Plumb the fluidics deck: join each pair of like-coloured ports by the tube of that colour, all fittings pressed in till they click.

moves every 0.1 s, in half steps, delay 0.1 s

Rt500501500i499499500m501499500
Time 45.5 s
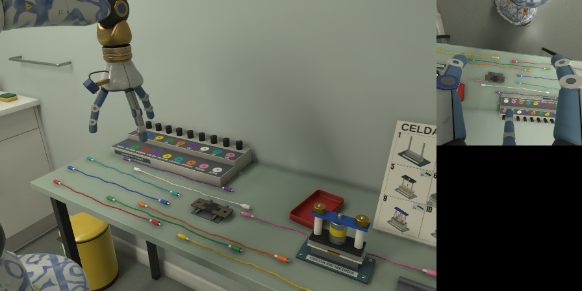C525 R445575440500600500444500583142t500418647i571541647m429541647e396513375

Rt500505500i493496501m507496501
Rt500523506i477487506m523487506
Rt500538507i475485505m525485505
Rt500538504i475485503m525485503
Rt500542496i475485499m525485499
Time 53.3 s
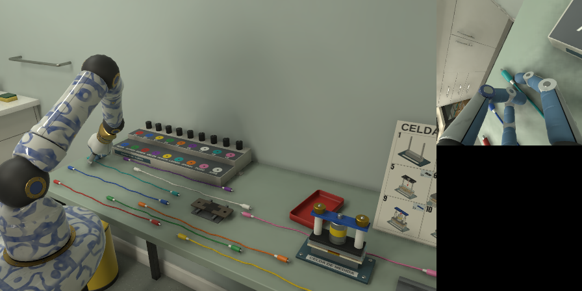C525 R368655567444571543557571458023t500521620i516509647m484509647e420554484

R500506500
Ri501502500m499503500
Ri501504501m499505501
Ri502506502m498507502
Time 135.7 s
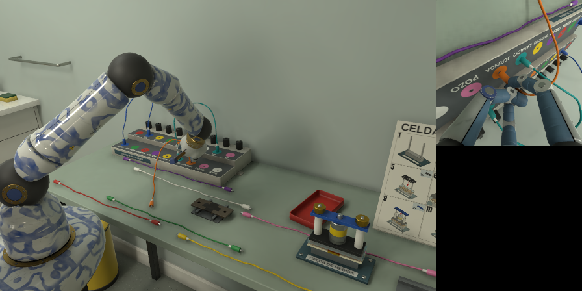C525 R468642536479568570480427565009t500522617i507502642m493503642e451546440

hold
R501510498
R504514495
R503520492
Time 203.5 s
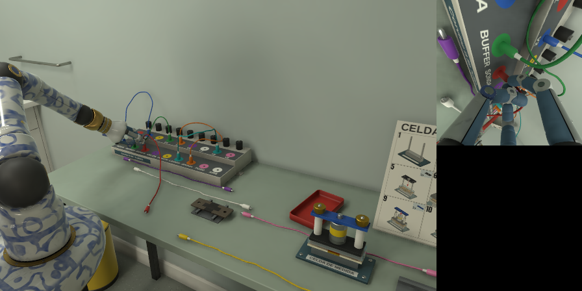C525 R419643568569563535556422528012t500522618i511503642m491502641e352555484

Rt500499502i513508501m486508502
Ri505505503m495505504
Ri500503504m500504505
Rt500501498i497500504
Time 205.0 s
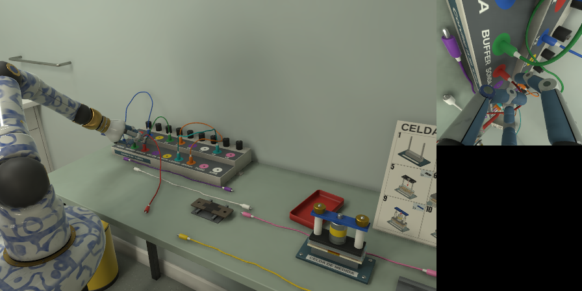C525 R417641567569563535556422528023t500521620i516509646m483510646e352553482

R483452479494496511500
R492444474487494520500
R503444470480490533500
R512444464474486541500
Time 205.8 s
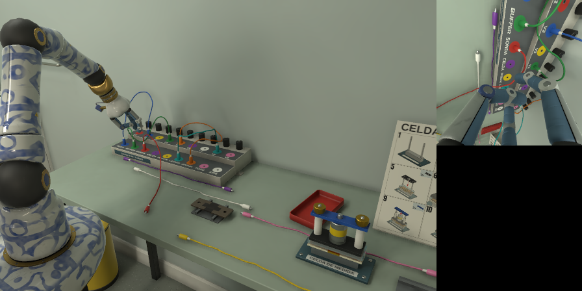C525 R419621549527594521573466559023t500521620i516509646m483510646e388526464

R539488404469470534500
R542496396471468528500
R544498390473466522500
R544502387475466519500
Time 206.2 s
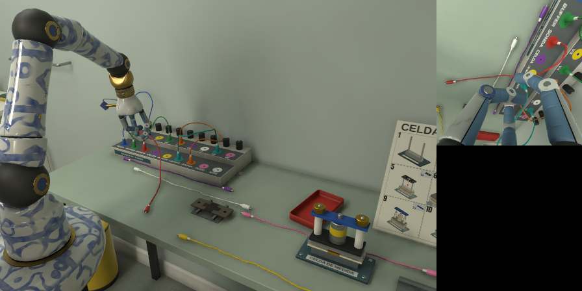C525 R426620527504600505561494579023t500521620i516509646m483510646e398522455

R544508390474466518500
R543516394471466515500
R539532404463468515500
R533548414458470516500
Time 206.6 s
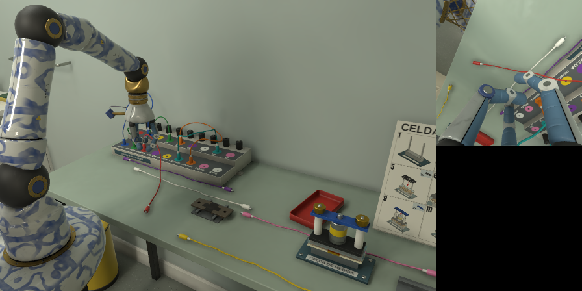C525 R434623504493599484539517591023t500521620i516509646m483510646e404521452

R527562435452472516500
R520570455449474514500
R514572473449478511500
R510568480450480509500
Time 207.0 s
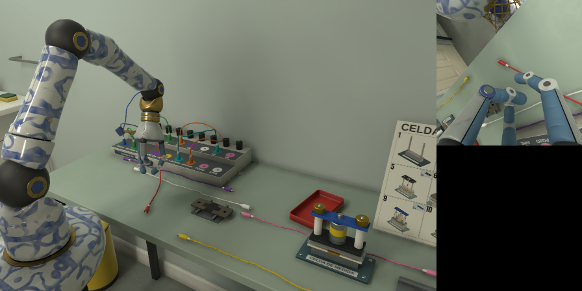C525 R439637492489585449518552584023t500521620i516509646m483510646e412534469

R508562483458486506500
R504550488470490502500
R502534491484494501500
R502520494
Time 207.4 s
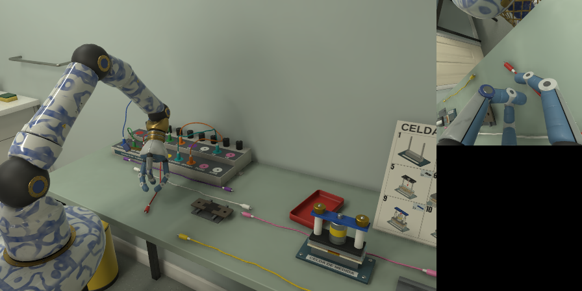C525 R440647489491571430509571570023t500521620i516509646m483510646e416547481

hold
R500502500
hold
R500500500
R500500497
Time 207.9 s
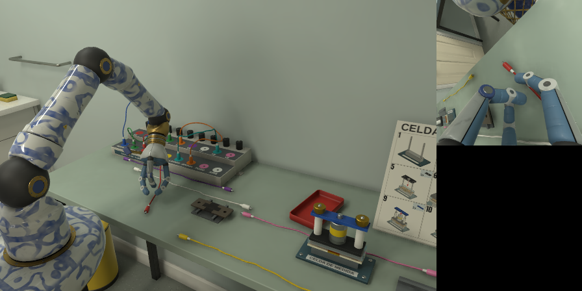C525 R440648488492571430509571570023t500521620i516509646m483510646e416548482

R497504490500498500500
R495512484499496502500
R494520475499494502500
R495526471500494500500
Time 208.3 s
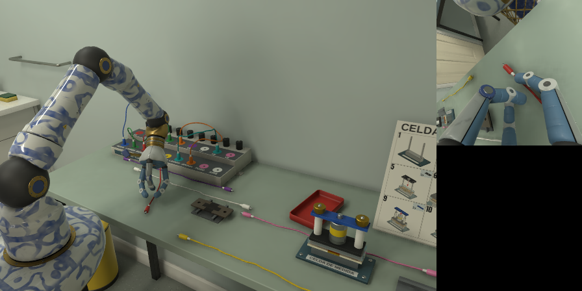C525 R439651485493570429507571570023t500521620i516509646m483510646e416547481

R495526476
R497524488502498501500
R499516494
R500510497
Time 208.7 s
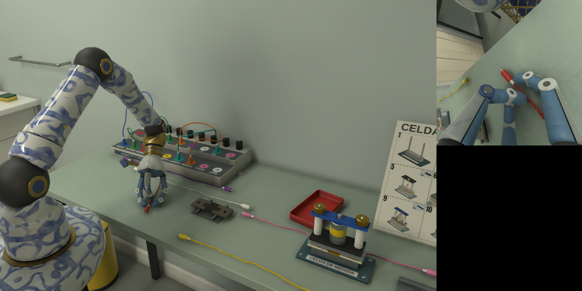C525 R439656482494571429505571570021t500521620i516507646m484507646e416548482

Ri502504502m500504502
Ri503508503m499507503
Ri504512504m498511504
Ri506515505m497515504
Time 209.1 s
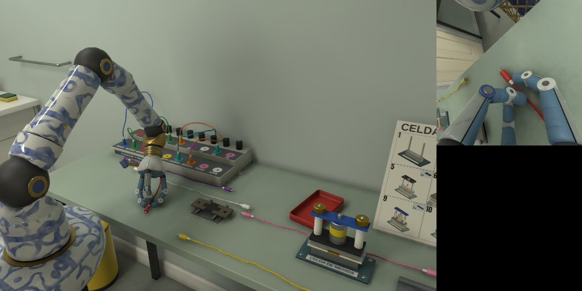C525 R439656482494571430505571571020t500521620i515506646m485506646e416548482

Ri492504503m509504502
Ri478491486m522491486
Ri479491486
Ri486495490m513495491
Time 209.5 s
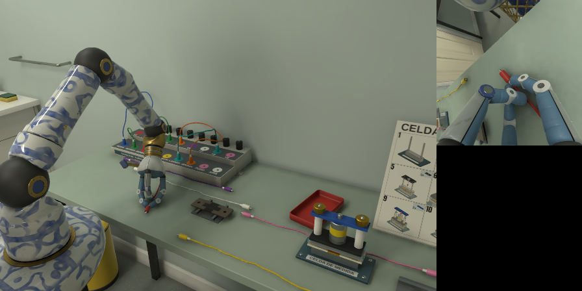C525 R439657481494571430505571571008t500520621i508502643m493502643e416549482

Ri487499493m513499493
hold
Ri486499493
Rt500501497
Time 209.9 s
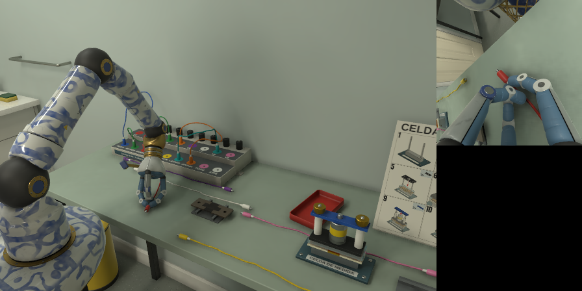C525 R439657481494571430505571571008t500520621i508502642m492502642e416548482

hold
hold
hold
Rt500500499i483493486m517493486
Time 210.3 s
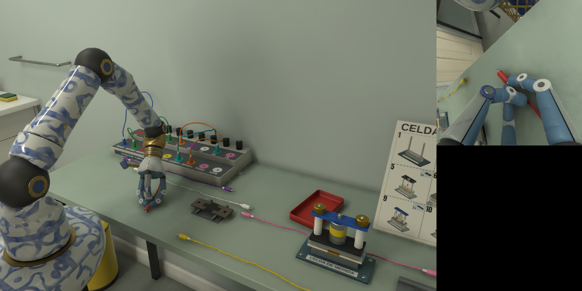C525 R439657481494571430505571571009t500521618i508502643m492502642e416548482

Ri482493486m517492486
Rt500501500i483494487m517494487
Rt500500501i483498490m516498490
Rt500500502i484499491
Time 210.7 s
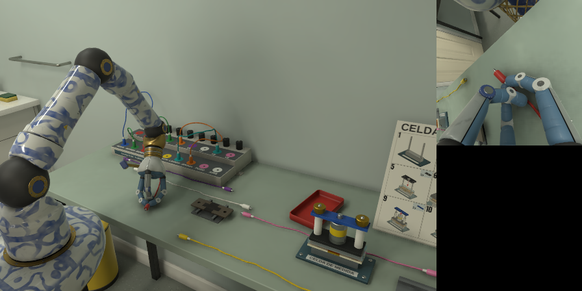C525 R439657481494571430505571571009t500521618i508497640m492498640e416548482

hold
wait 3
R499492502
R499480504
R497460508503502500500
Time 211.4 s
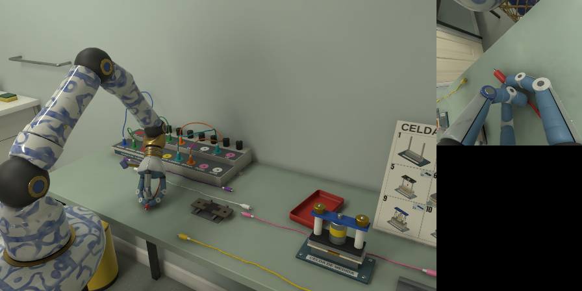C525 R438655482494571430505571571009t500521619i508497640m492498640e416547481

R497438510508504499500
R495416514518508499500
R495402516527510498500
R495394524531512496500
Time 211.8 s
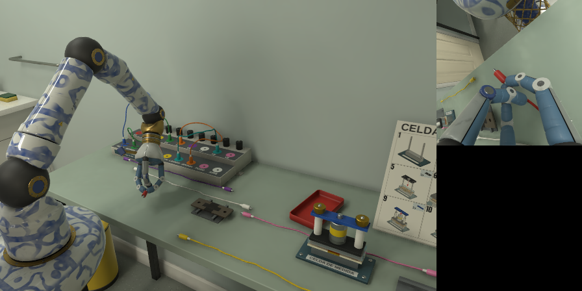C525 R438641485492578438509563577009t500521619i508497640m492498640e412534470

R490398533534514496500
R485408549535516494500
R481420564533516493500
R478442581533514493500
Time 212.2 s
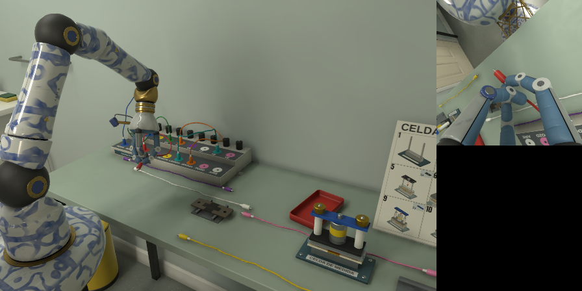C525 R435620494491591460520540589009t500521620i508497640m492498640e405523456

R475462592533514493500
R473478598535514491500
R473492601534514488500
R471498604534514488500
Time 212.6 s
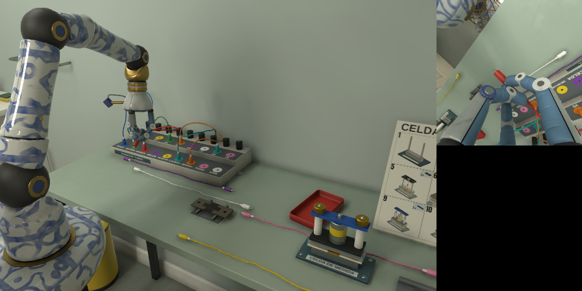C525 R430613515495599485532516593009t500521620i508497640m492498640e402522455

R471502604534514488500
R471502604535514487500
R471502604535514484500
R470504605533514483500
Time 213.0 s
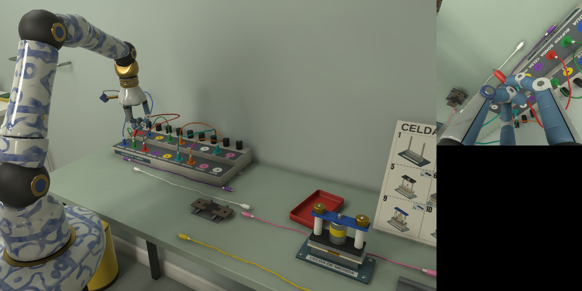C525 R424612538504599509542490590009t500521620i508497640m492498640e398524460

R470504605533514483500
R470504605533514483500
R470502605535514481500
R470504605533514480500
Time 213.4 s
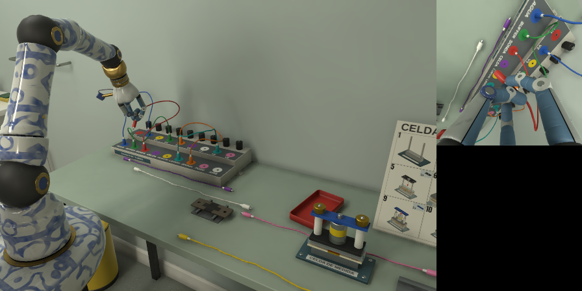C525 R418613561519593530549464580009t500521620i508497640m492498640e392528468

R468506607531514479500
R470512605531514476500
R468518604531514476500
R470530598530512478500
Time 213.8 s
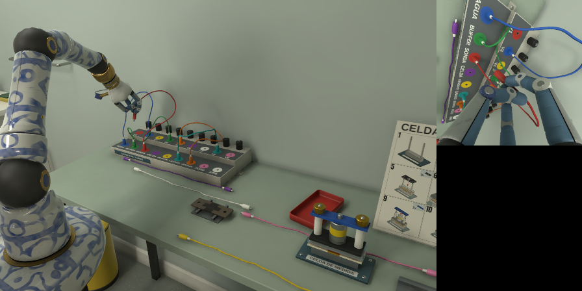C525 R413614585537581547549441564009t500521619i508497640m492498640e379539480

R473542588528512476500
R479548567523510480500
R485548546517506485500
R493538525
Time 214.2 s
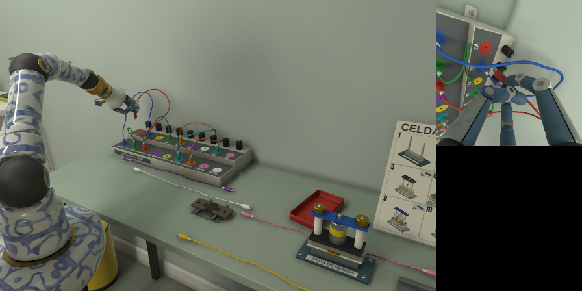C525 R408622602551566555545425548009t500521620i508497640m492498640e367556491

R497526513
R499514504
R500504500501500498500
R500500500
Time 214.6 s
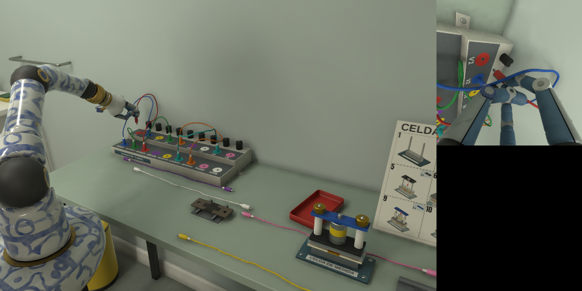C525 R408627604553563556543423546009t500521619i508497640m492498640e366560492

hold
hold
hold
hold
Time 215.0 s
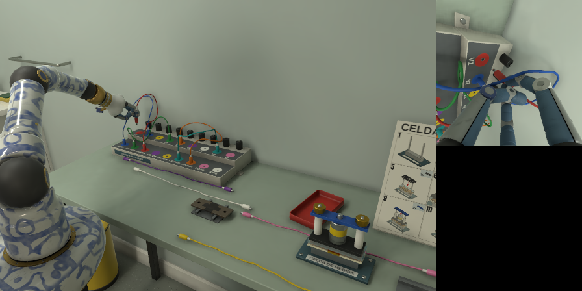C525 R408626604553563556543422546009t500521620i508497640m492498640e365560492

R503510500
R506522499
R511532499500498500500
R513538500
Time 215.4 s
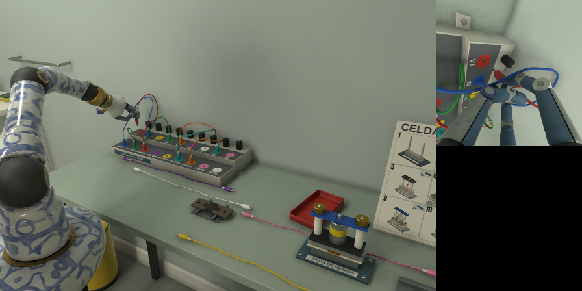C525 R409630604553563556543422546009t500521620i508497640m492498640e365562493

R512534501
R506524502
R504514501
R503508500
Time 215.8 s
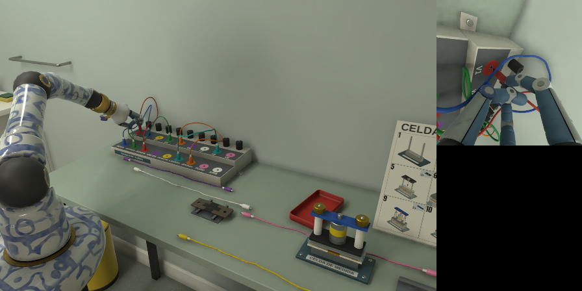C525 R411636605553563557543422546009t500521619i508497640m493498640e365565495

hold
R500506500500500500500
hold
hold
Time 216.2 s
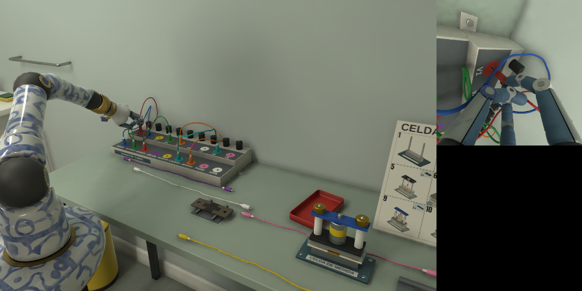C525 R411636604553563557543422546008t500521619i508498640m492499640e365565495

hold
hold
hold
hold
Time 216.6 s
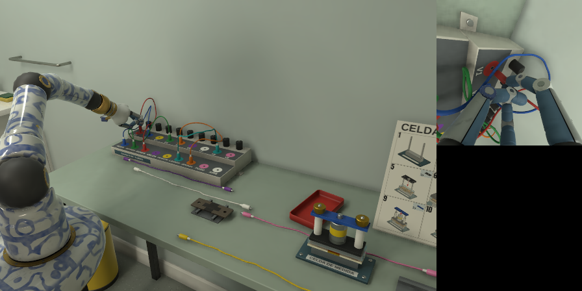C525 R411636604553563557543422546009t500521619i508498640m493499640e365565495

R501498498
R501488498
R500472500
R500462500
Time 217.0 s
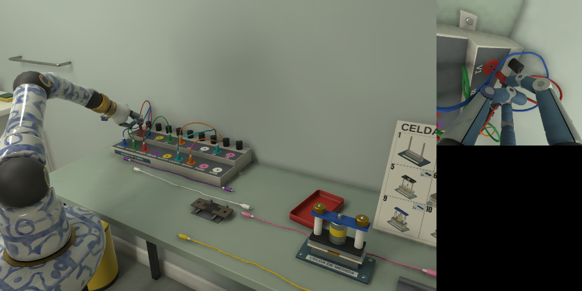C525 R411633604553563557543422546008t500521620i508498640m492499640e366563494

R500468500
R500478500
R500488500
hold
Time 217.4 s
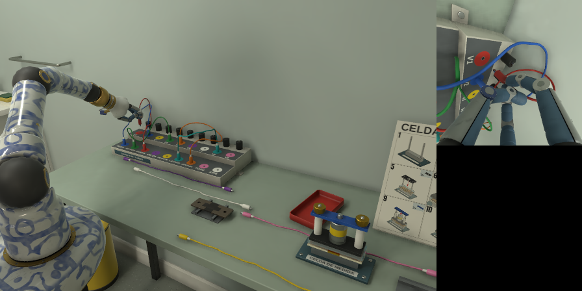C525 R411628604553563557543422546008t500521620i508498640m492499640e367560493

hold
R497506500
R493516500
R491526498
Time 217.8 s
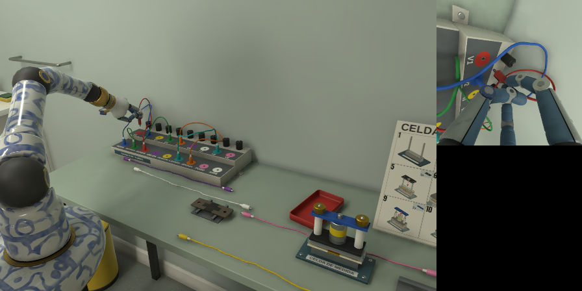C525 R411630604553563557543422546008t500521620i508498640m492499640e366561493

R493532500
R497530500
R503522500
R503512500
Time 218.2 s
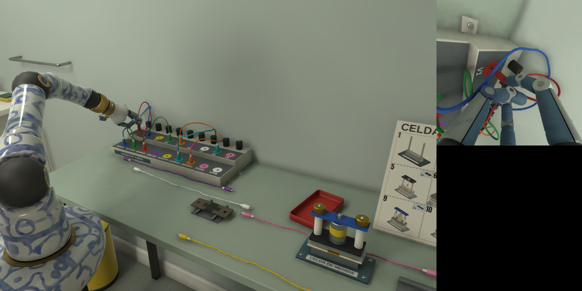C525 R410636604553563557543422546008t500521620i508498640m492499640e364565494

R503508500
hold
hold
hold
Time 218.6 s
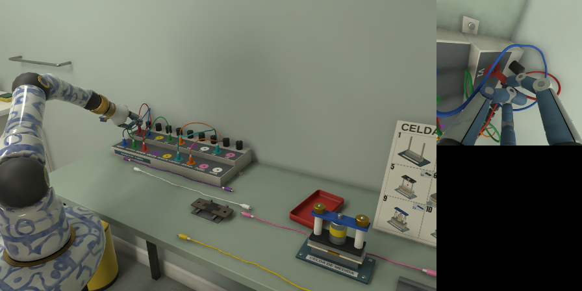C525 R410636604553563557543422546008t500521619i508499640m493499640e364565494

R498506499
R497506498
R495506496
hold
R498506499
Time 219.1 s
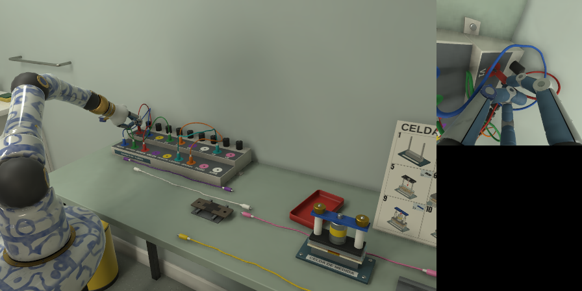C525 R409636604553563557543422546008t500521620i508499640m493499640e364565494

hold
hold
hold
hold
